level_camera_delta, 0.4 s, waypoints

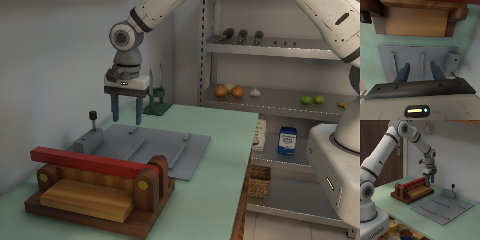R -142 332 849, -5 100 3, -98 -6 17, 54. Base. Camera 489, 0 37 93, 100 -1 0

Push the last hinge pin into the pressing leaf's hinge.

R429500556552493492500
